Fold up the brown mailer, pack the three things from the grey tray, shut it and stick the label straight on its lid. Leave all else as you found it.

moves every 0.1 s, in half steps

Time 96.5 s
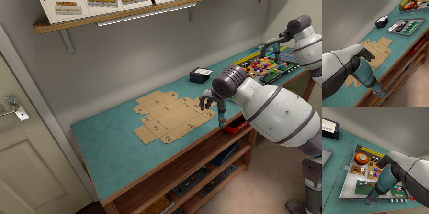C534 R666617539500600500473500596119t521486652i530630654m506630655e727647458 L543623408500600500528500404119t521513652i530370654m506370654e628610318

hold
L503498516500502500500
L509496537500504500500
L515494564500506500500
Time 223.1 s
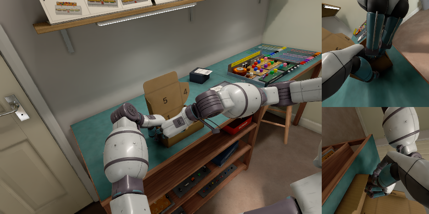C534 R489634399463572559414497449000t521548653i529562654m506562654e629619432 L480651410503599515420511441005t521453653i530429654m506427652e476623284

R502528502t501502499
R503530504t501502499i501499500
R501532504t501502499i501500500
hold
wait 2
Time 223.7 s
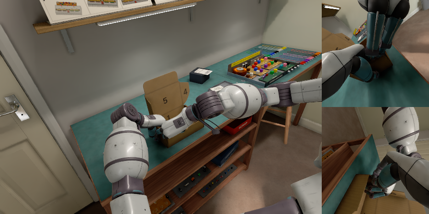C534 R488634398462571559414496449000t520547653i529561654m506562654e630619431 L480651410503599515420511441005t521454653i530429654m506427652e476623284

L500498502498500500500t500495499i500504499m500502500
Rt501502499 L500498502498502502500t500499500i500499500m500500501
Ri501501500 L500498502496502503500t500501500m500499500
L498500502497502505500i500499500
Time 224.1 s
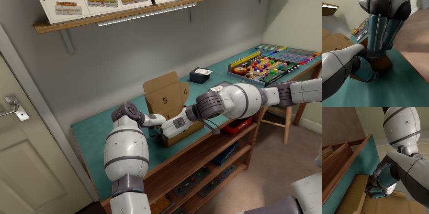C534 R488634398462571559414496449000t520546653i529561653m506562654e630620431 L480650410501599513419509441008t520456653i530427655m506426653e475622284

L498500502497502505500t500501499i500499500m500499499
R503528504 L500500502497502505500i500499500m500498500
R504508501 L500502502496500503500t500505500i500495500m500495500
R513486502499498496500 L499502504496500503500t501512500i500490499m500489501
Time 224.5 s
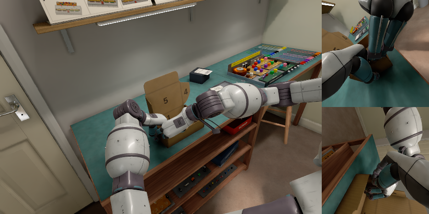C534 R489634398463572559414497449000t520547652i529563654m506562654e630619431 L480651410498599511419505442015t520458653i530424655m506422653e475621285

R540468506 L498500502t501513500i500487499m500489501
R569456517498498498500t501504499i500497499m500499500 Lt501508500i500489499
R579464539489498494500t501505499m499500500e578462541 Lm500497501
R574476565480496490500t501506499i500497499m500500499 Li500498500
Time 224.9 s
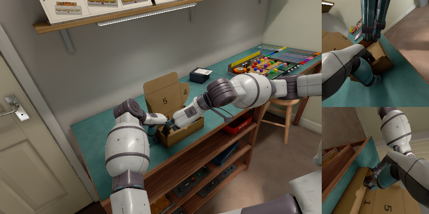C534 R503626404464575555415497447000t521549652i530563654m506562654e640614437 L480650411498599511419504442036t521469653i530411654m506412654e474621286

R564484583475496489500t501501500i500499500m500501500 Li500503501
R559490588471498487500i500499500 Li500505501
R554492585471498486500i500499500
R551496580470498482500
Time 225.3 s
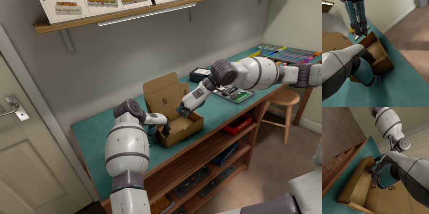C534 R515625421470588538416495446000t521548652i530564655m506563654e657605444 L480650411498599511419504442034t521469653i530415655m506412654e474621286

R541504573471500479500 Li500502500m500501501
R532510569471502477500 Lm500502500
R529518565471502475500 Li500502500m500503500
R529514562473502477500t501502500i500498499
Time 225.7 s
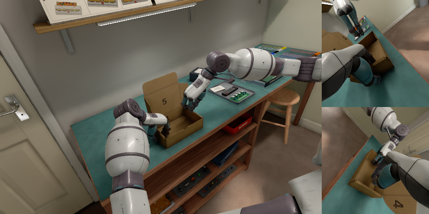C534 R523628434486597519415497448000t521548652i530564655m506563654e662598447 L480650411498599511419504442033t521469653i530416655m506415654e474621286

R524512550478500480500
R520510537483500485500
R510506520
R504502507497502496500
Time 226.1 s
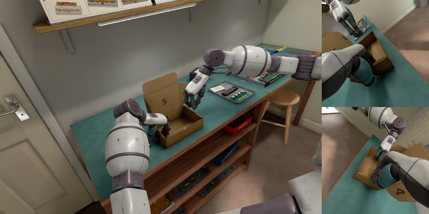C534 R527630440494599508415499448000t521548653i530563654m506563654e661597448 L480650411498599511419504442032t521469653i530417655m506415654e474621286

Li500500499
hold
Li500501500m500502500
L498502498502500498500t500497500i500499500m500505500
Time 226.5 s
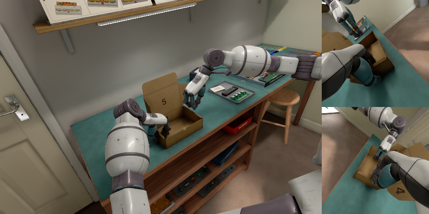C534 R527630440495600508414500448000t521548653i530563654m506563654e661597448 L480650411498599511419505442032t521469653i530417654m506416655e474621286

L495502497i500498500
L491502496503500495500t500496500i500498500m500501500
L491502494505500493500t500495499i500504499m500502499
L491502494505500493500t502483495i500514497m501506497
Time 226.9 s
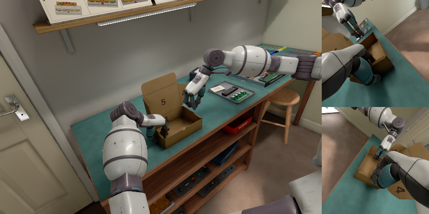C534 R527630440495599508414500448000t521548653i530563654m506563654e661597448 L478651410502599514419509442027t521465653i530417654m506418655e475622284

L495502495503500495500t503472490i499521494m501512495
Lt503471489i499519493m501512495
L500500500t502479493i500516495m500509498
Lt502483494i500515495
